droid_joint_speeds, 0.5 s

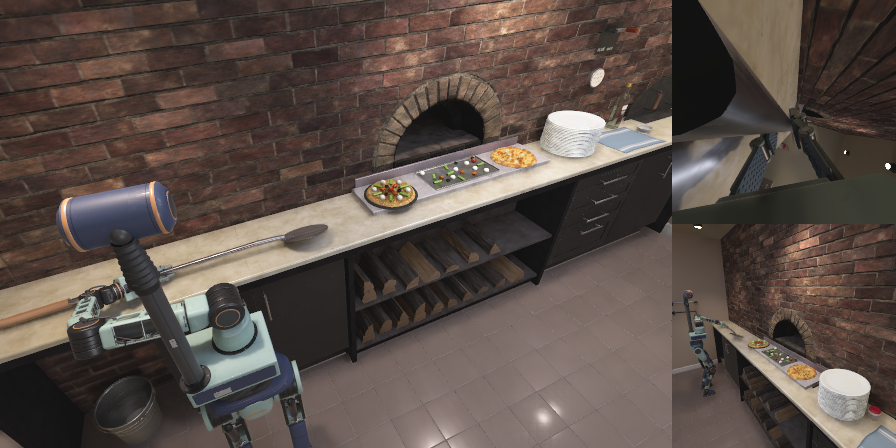R joints -93 83 -66 87 -4 70 -7, 478 204 12, 44 -87 -22, 51 4 86, 22. Torso joints 408. Base. Camera -812 -78 1030, 75 -27 -60, -38 -92 -5

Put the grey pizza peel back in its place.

[0.24, -0.27, 0.23, -0.15, -0.08, 0.19, -0.57, 0.87, 0.000, 0.000, 0.000, 0.000]
